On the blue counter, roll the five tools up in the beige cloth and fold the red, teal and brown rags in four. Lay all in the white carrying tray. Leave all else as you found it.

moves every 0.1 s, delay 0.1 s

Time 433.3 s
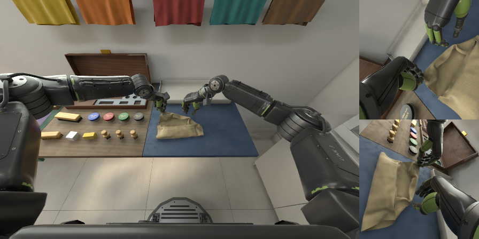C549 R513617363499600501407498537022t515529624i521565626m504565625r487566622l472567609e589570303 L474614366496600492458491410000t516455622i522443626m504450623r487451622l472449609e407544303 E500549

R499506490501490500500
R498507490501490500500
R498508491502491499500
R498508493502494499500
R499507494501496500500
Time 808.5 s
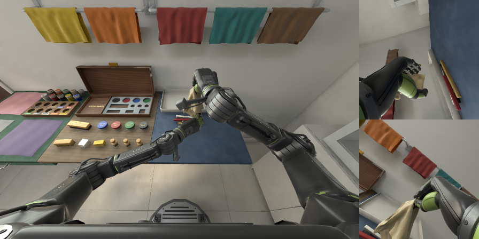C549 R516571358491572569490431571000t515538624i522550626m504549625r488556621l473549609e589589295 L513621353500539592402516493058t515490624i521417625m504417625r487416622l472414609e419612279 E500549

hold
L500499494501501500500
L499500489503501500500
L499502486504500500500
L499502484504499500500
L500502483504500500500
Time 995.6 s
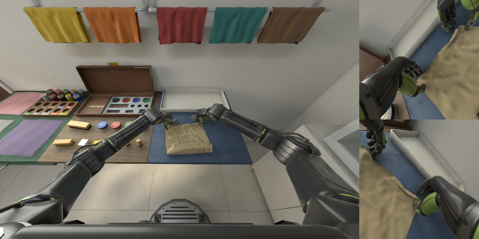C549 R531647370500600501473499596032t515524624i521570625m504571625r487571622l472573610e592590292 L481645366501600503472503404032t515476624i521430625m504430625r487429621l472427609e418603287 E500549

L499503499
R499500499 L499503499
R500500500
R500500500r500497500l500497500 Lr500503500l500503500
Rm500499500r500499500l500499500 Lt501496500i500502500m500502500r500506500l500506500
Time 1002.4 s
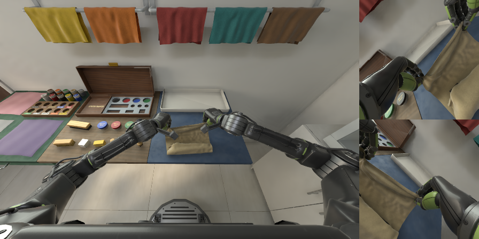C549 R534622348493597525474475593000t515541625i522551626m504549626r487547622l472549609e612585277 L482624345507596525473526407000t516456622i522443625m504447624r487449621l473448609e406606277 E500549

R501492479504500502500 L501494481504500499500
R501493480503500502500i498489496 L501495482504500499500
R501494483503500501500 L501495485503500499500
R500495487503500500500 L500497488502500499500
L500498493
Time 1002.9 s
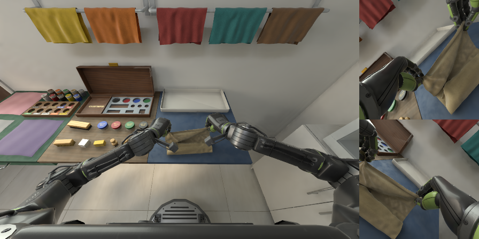C549 R535618338491594532475467591000t515540625i522550626m504548626r487547622l472549609e616585270 L483621336509594532473533410000t516456622i522443625m504447624r487449621l473448609e403608272 E500549

R499499498t502517494
hold
hold
hold
hold
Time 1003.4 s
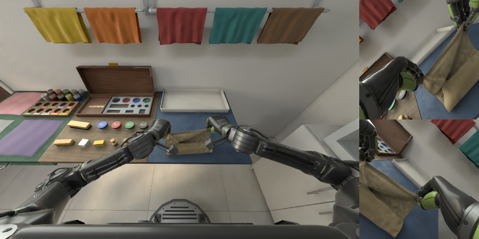C549 R535618336491594533475466590000t515540625i522550626m504548626r487547622l472549609e617585269 L483621334510594533474534410000t516456622i522443625m504447624r487449621l473448609e403609271 E500549

hold
R500498497501500500500 L500498497501500500500
R500497495502500501500 L500496495502500499500
R501496494503500501500 L500495493503500499500
R501496493503500501500 L499495493504500499500
R501496493503500501500 L500495492504500499500
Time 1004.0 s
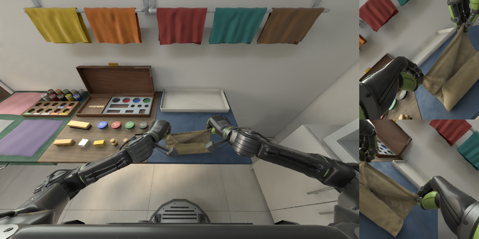C549 R535617334490593536475463589000t515540625i522550626m504548626r487547622l472549609e618585268 L484620332511593536474538411000t516456622i522443625m504447624r487449621l473448609e403609270 E500549

R501496493503500501500 L500495493503500499500
R501496494503500500500 L500496494503500499500
R500497496503500500500 L500497495
hold
R500499499
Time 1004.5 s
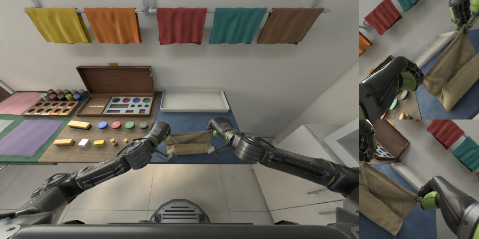C549 R535615332489591541475458587000t515540625i522550626m504548626r487547622l472549609e619585265 L484618330512591541474542413000t516456622i522443625m504447624r487449621l473448609e402610267 E500549

hold
hold
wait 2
R500501493505500502500 L499500493506500498500
R501503487510500503500 L499502488511500497500
R501504482513499504500 L499504483513500496500e491506473
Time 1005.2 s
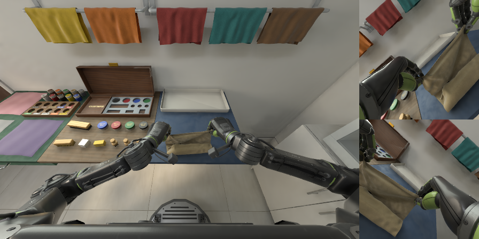C549 R536615331488589543476455586000t515540625i522550626m504548626r487547622l472549609e620586262 L484618329513589543475545414000t516456622i522443625m504447624r487449621l473448609e401611265 E500549

R502505480515499504500e507503473 L500505481514500496500e491506470
R502508478515498504500 L500508480514500496500e493506466
R501512477514497504500 L500511479513500496500e494506464
R501516476513498504500 L499513479512500496500e495504467
R501517475511498503500 L500514479510500497500
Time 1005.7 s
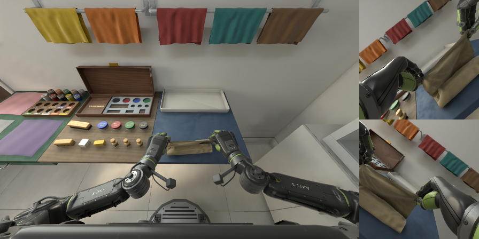C549 R536619322480574564478433571000t515540625i522550626m504548626r487547622l472549609e623588249 L484622320519575564479567428000t516456622i522443625m504447624r487449621l473448609e397614248 E500549

R500518476508499502500 L500516482507500498500
R500519479505501501500 L500518484505500499500
R500520483502502501500 L500518487504499499500
R500519486501503501500 L501518489
R500518489500503500500 L500517492501499500500
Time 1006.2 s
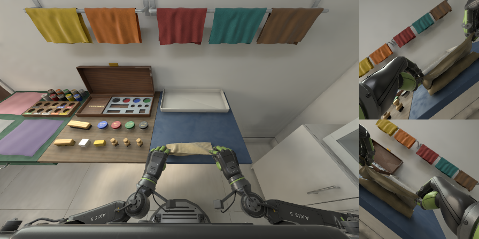C549 R537629310477565573480424562000t515540625i522550626m504548626r487547622l472549609e622592239 L484630312521565573482576438000t516456622i522443625m504447624r487449621l473448609e397615236 E500549

R500517491499503499500 L500515495500499500500
R500516494499503499500 L500513497498499500500
R500515495498502500500 L500511497498499501500
R499512496498502500500 L500509498498499501500
R499509497498502499500 L500507499498499500500
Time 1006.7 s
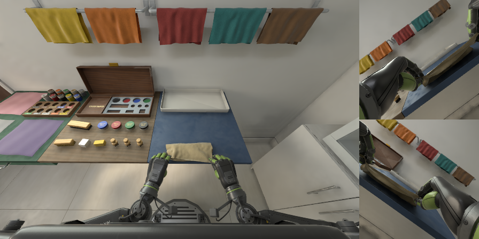C549 R537639305481566573484425564000t515540625i522550626m504548626r487547622l472549609e619597236 L485639309519565573483576437000t516456622i522443625m504447624r487449621l473448609e399617233 E500549

R499505499 L500504500
R500501500 L499501500
hold
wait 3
L500500501
R500499501 L499500502
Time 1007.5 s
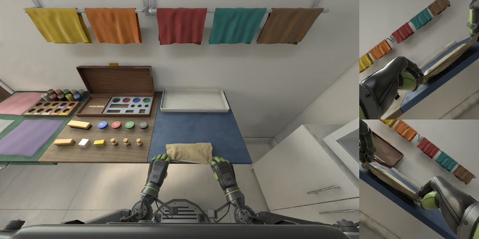C549 R537641304483567572484426565000t515540625i522550626m504548626r487547622l472549609e618599235 L485641308519567572484575435000t516456622i522443625m504447624r487449621l473448609e399617232 E500549

hold
hold
hold
R499502500 L500502499
R499504500 L500504499
R500506500 L500505498
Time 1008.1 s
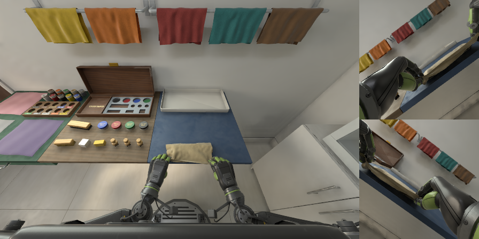C549 R537642305483567572484426565000t515540625i522550626m504548626r487547622l472549609e618599236 L484642308519567572484575435000t516456622i522443625m504447624r487449621l473448609e399617232 E500549

R500507500 L500505498
R499508500 L500506498
R499507500 L499506498
R500506500 L499505498
R500504500e499501503 L500504498
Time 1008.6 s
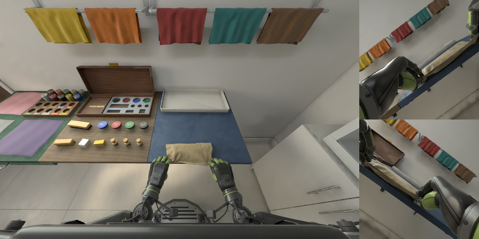C549 R537646305483567572484426565000t515540625i522550626m504548626r487547622l472549609e616601235 L484645307519567572484575435000t516456622i522443625m504447624r487449621l473448609e400618231 E500549

L500502499
hold
hold
hold
R500501499 L499500499t501493497
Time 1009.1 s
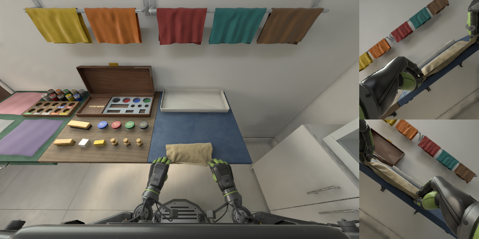C549 R537647304483567572484426565000t515540625i522550626m504548626r487547622l472549609e616601236 L485646307519567572484575435000t516456622i522443625m504447624r487449621l473448609e400618231 E500549

R500501498t501512495i498493497m500498498r500503500l500502501 L499501499t500497499i499505498m500499500r500498500l500498500
R500502498t501501498i499506500m500507499r500508500l499508501 L499502498t500505501i499500499m500496501r500493500l500495500
R500502498t500499500i499505500m500507500r500506499l500507500 L499503498t499512502i499495500m500492501r500489500l500491500
R500502498t501490500i500514500m500513500r500514500l500512500 L499502498t499514502i500493500m500491501r500489500l500490500
R500501498t500492500i500509499m500507500r500508500l501507500 L499501498l500491500
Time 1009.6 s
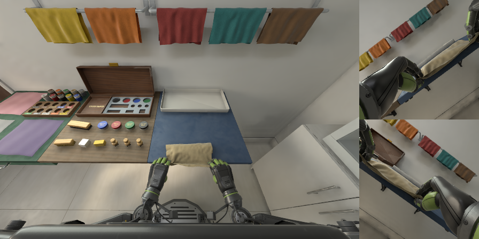C549 R537648303483567572484426565000t515540624i521555626m504555625r487553621l472556609e616601236 L484647306519567572484575435008t515463624i521441625m504441625r487441621l473441609e400618231 E500549

R500501497t500490500i500509499m500509500r501509500l501510500 L499501497t500506500i500495500m500495500r500495500l500493500
R501500496499500500500t500495500i500503500m500505500r500505500 L499500496499500501500t500505500i500495500m500495500r500495500l500494500
R502499495498500499500t500494500i500504500m500506500r500507500l500507500 L498499495497500501500
R502498494497500499500t500495500i500505500m500505500r500506500l500506500 L497498494496500501500t500504500i500496500m500496500r500496500l500496500
R501498494496500499500i500504500 L497498493496500501500e495496500
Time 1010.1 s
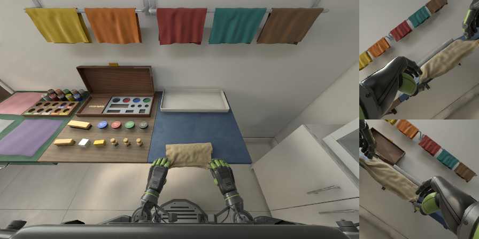C549 R538648301483569571484427567024t515527624i521566625m504567625r487567622l473569609e617600235 L483647304518569570483573433026t514473624i521432625m504432625r487432621l473430609e399617229 E500549

R502498495495500499500t500496500i500504500m500504500r500504500l500504500 L497497493496500501500t501504500i500497500m500497500r500497500l500496500
R503496497495500499500 L496496495496500501500
R504494498495500499500t500496500i500504500m500504500r500504500l500503500 L496495495495500501500t500504500i500497500m500497500r500496500l500497500
R505493498494500498500 L495493495494500501500
R505492498493500498500t500497500i500503500m500503500r500503500l500503500 L494492495493500502500t500503500i500497500m500497500r500497500l500497500
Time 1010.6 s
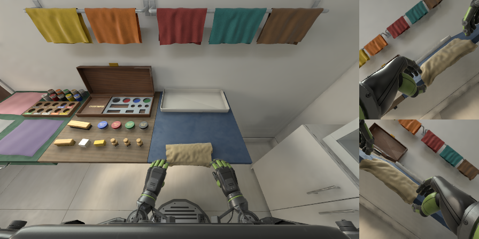C549 R540647298485575564482434573036t515522624i521572625m504572625r488573622l472574609e620597234 L482645300517575564481566427035t515478624i521428625m504428625r487427621l473425609e396615229 E500549

R505492499494500499500 L495492496494500502500
R504493499495500499500 L496493497495500501500
R502496500497500499500
hold
L500499500
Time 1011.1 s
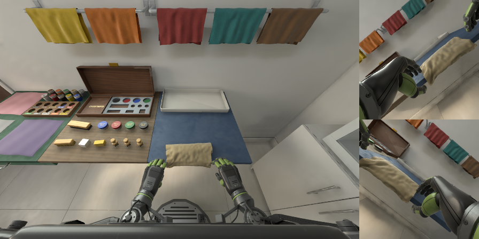C549 R542644297486581557481441579040t515520624i521574625m504575625r487575622l472577609e623591235 L480643297515580557480559422040t515480624i521426625m504426625r487425621l473423609e394613228 E500549

L500499500
hold
R500499501499500500500t500493500i500506500m500506500r500506500l500506500 L500499502499500500500t500506500i500494500m500494500r500494500l500494500
R499495506497501500500t500485500i500514500m500514500r500514500l501511500 L500496506497499501500t500518500i500482500m500482500r501484501l500487499
R499491512494503500500 L500491511494498501500r501484500l500488499
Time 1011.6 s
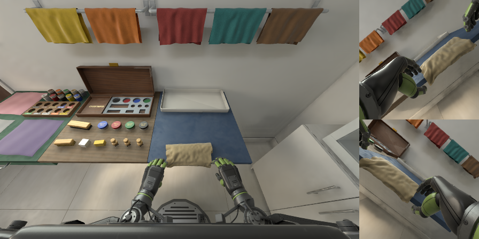C549 R542644298486581556481442579047t515516624i521578625m504578625r487578622l472581610e623591235 L480642298515581557480559421047t515484624i521422625m504422625r487422622l473419610e394613229 E500549

R499487517491504500500 L500488516491497501500r500489500l500493499
R498485520489504500500l500502500 L501486519490497501500t500504500i500497500
R497484522489504500500l499503499 L501485520489497501500l500497499
R497485522489505500500 L501486520488497501500
R497488521488505500500 L501489519488497501500e514506531
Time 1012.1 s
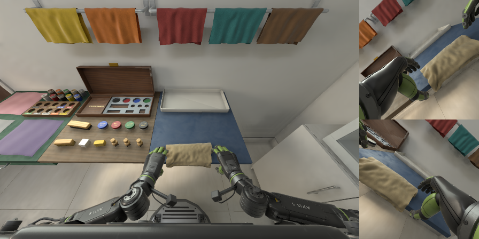C549 R541637307490590542488457589069t515505624i521588625m504588625r487589622l473588609e622592242 L480636306511590542483543411076t515499624i521408625m504408625r487407622l473408608e398617237 E500549

R498492520488504500500 L502493518489497500500
R498496519489503501500e494501524 L502497518490497500500
R498500518490504501500e493502523 L502500517491497499500
R497503517490504502500 L503502516491498499500
R497504518490504502500 L503504516491497498500
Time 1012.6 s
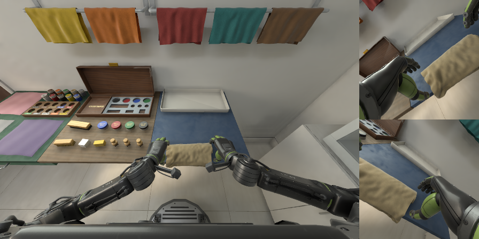C549 R540635317492597523495476597069t515505624i521588625m504589625r487589622l473587610e618594254 L482634315509597524488525404076t515499624i521408625m504408625r487407622l473407608e406619251 E500549

R498504518491504502500 L503505516491497498500
R497505517491504503500 L503506515492497498500
R497505516492504503500 L503506514493497497500
R498505513493503502500 L502505512493497497500
R498503510494502502500 L502504509494498498500
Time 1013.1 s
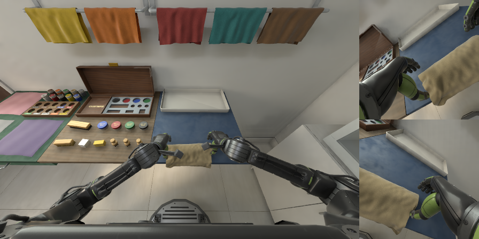C549 R539639326488599507503494600069t515505624i521588625m504589625r487589622l473587610e613596263 L484638323513599508494509401076t515499624i521408625m504408625r487407622l473407608e412620259 E500549

R499502508496502502500 L501502506496499499500
L501501503
hold
hold
hold
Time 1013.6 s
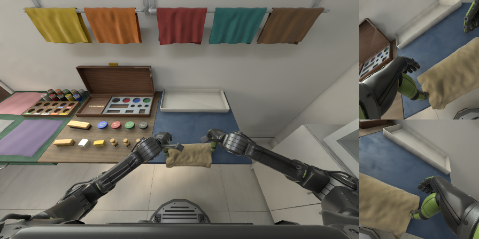C549 R539640329486599502506499600069t515505624i521588625m504589625r487589622l473587610e611597266 L485639325514599503495504400076t515499624i521408625m504408625r487407622l473407608e415620261 E500549

hold
hold
L499499498
R499500498
hold
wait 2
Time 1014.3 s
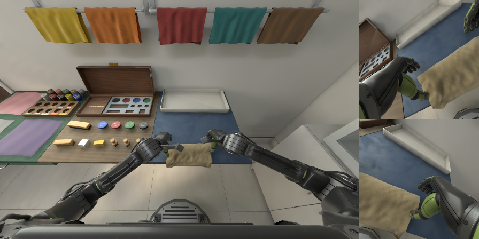C549 R539640328486599502506499600069t515505624i521588625m504589625r487589622l473587610e611597265 L484639325514599504495504400076t515499624i521408625m504408625r487407622l473407608e414620261 E500549

R500501500 L500501500500498499500
R500504500 L500504500500497499500
R500506499 L500505499500496499500
R499506499 L500506499499496499500
R499506499 L500506499499497499500
R499506499 L500505500
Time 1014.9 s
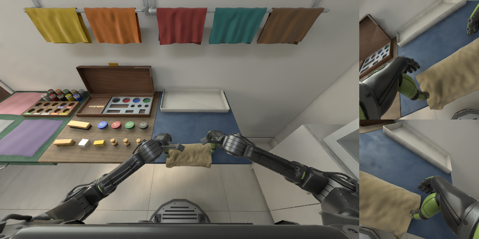C549 R539643329486599502506499600069t515505624i521588625m504589625r487589622l473587610e611598265 L485641325515599504501503400076t515499624i521408625m504408625r487407622l473407608e416621260 E500549

R500505499 L500505499500499500500
R500505499 L500505499
R500505499 L500505499
R499505499 L500505499
R499503499 L499503499
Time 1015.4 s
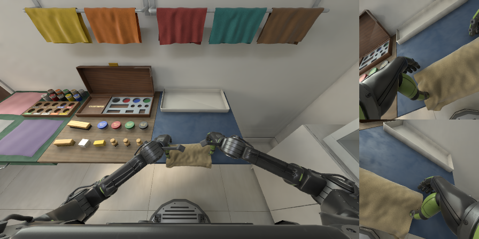C549 R539646328486599502506499600069t515505624i521588625m504589625r487589622l473587610e611599264 L485645325516599503503503400076t515499624i521408625m504408625r487407622l473407608e416622258 E500549

R499502499 L499502499
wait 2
Rt500501500i500499500m500499500r500499500l499503499 Lt500499500i500501500r500501500
hold
Rt501503500i500498500r500495500l500499499 Lt500498500r500505500l500504501
Rt501507500i500496500m500498500r500494500l500496499 Lt500493500i500503500m500502500r500506500l500505502
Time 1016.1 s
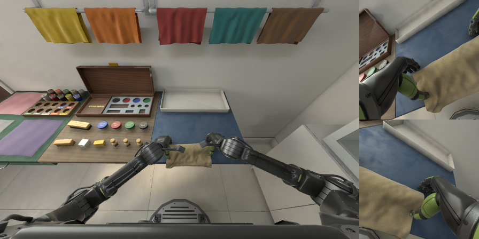C549 R539648329486599502506499600068t515505624i521587625m504588625r487588622l473587610e610599263 L485646325516599503503503400075t515498624i521408625m504408625r487408622l473407608e416622258 E500549

Rt501511500i500494500m500497500r500495500 Lt500495500i500505500m500505500r500503500
Rt501516499i500491500m500495500r500496500l499498499 Lm500505500r500501500
Rt500515499i500491500m500494500r500496500l499498500 Lt500496500m500501500r500504500l500504500
Rt499494500i500502500m500497500r500502500l500503500 Lt500499500m500501500r500501500l499500500
Lm500501500
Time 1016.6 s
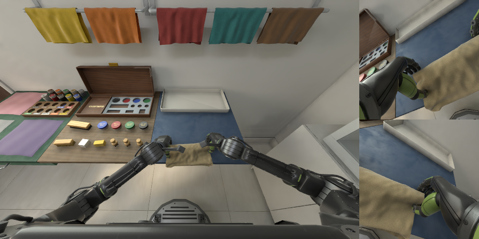C549 R539648329486599502506499600042t516523623i521577625m504583625r487580622l472582609e610599263 L485646325516599503503503400064t515492624i521413625m504412625r487415622l473414610e416622258 E500549

Lt500502500l500498500
Rl500501500 Lt500501500
hold
Rt500502500i500499500r500495500l500495500 Lt500497500i500504500m500504500r500503500l500503500
Rt501508500i500496500m500498500r500493500l500493500 Lt500495500i500503500m500501500r500505500l500506500
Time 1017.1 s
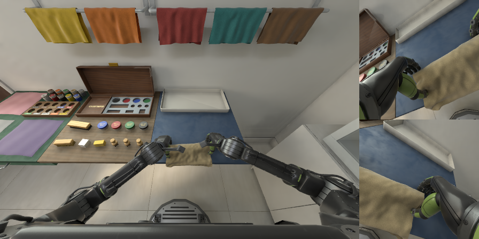C549 R539648328486599502506499600057t515511624i521583625m504582625r487584622l473586609e610599263 L485646325516599503503503400064t515492624i521413625m504413625r487414622l473412609e416622258 E500549

R499499499t501514499i500493500m500497500 Lt500497500i500503500m500503500r500502500l500502500
Rt501517498i500491499m500495499r500497500l500497500 Lt500494500i500503500r500505500l500504499
Rt501513498i500492499m500494499r500497500l500497500 Lt500497500i500505500m500505500r500503500l500502500
Rt500508499i500494500m500494500r500495500l500495500 Lt500497500i500502500m500501500r500505500l499504500
R499499498t500501500r500494500l500494500 L500499500t500491500i500505500m500503500r500504500l499503500
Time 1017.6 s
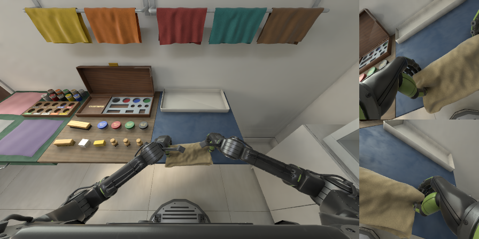C549 R539648328486599502506499600030t516529622i521572624m504576624r487576622l473577609e610599263 L485646325516599503503503400052t515486624i521420625m504419625r487420622l473418609e416622258 E500549

Rt499498501m500497501r500494500l500495500 Lt501484498i500508499m500504499l500504500
Rm500498500r500495500l500496500 Li500508499m500505499r500503500l500503500
Rt500497501m500498500l500497500 Lt501489498i500508499m500506499r500505500l500505500
Rt500497501i500501500m500499500r500501500l500499500 Lt500497500i500504500m500505500r500506500l500506500
Rt500494501i500503500m500501500r500504500l500504500 Lt499501500r500505500l500505500
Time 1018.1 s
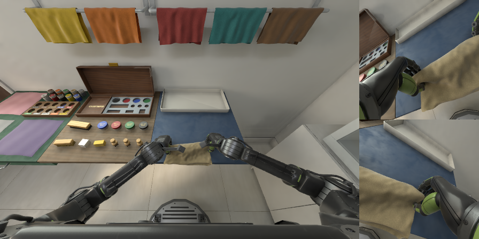C549 R539648328486599502506499600029t515527623i521570625m504572625r487568622l472570609e610600263 L485646326516599503503503400027t516469622i521430624m504425624r487427622l472425609e416622258 E500549

Rt500493501i500504501m500502501r500506500l500506500 Lt499503501m500503501r500505500l500505500
Rr500505500l500506500 Lt499503501
Rm500502501l500503500 Lt499503501i500500501
Rt500502500i500499500m500501501r500496500l500496500 Lr500501500l500501500
Rt500501500i500498500m500499501r500498500l500498500 Lt500503501i500499501r500499500l500499500
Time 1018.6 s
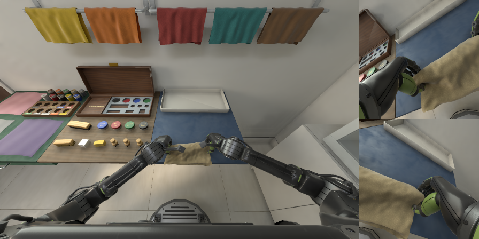C549 R539648328486599502506499600038t515520624i521574626m504573625r487574622l472576609e610600263 L485646326516599503503503400029t515473624i521430625m504429625r487433622l473431609e416622258 E500549

Lt500504501i500498500m500499500r500496500l500496500
Rm500499500 Lt500505501i500497500m500498500r500494500l500494500
Lt500504500l500495500
hold
hold
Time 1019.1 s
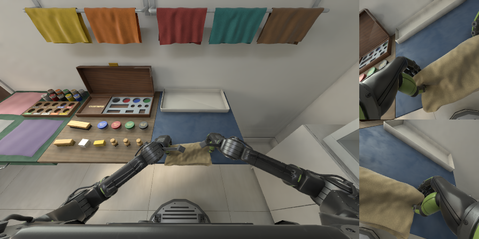C549 R539647328486599502506498600036t515522624i521572626m504572625r487572622l472574609e610600263 L485646326516599503503503400037t515479625i521428626m504427625r487427622l473425609e416622258 E500549

hold
Rt500501500i500498500r500496500l500496500 Lt500498500i500501500r500504500l500504500
Rt500506499i500496499m500498500r500493500l500493500 L500499499m500502500r500501500l500501500
Rt500511498i500493498m500497499 Lt500499500
Rt500512497i500493498m500496499 Ll500499500
Rt500506499i500496500r500498500l500498500
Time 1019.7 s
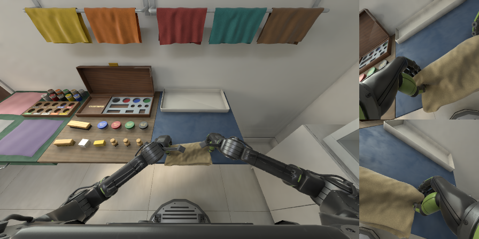C549 R539648328486599502506499600024t515529623i521567624m504570625r487566622l472568609e610600263 L485646325516599503503503400035t515478624i521428625m504428625r487428622l473426609e417622258 E500549

Rt500500501i500499500
Rt500497501r500498500l500498500
Ri500500501m500499501r500498500l500498500
Rt500498501r500498500l500498500
Rt500498501i500501501
Ri500499500m500499500r500498500l500498500
Rr500498500l500498500
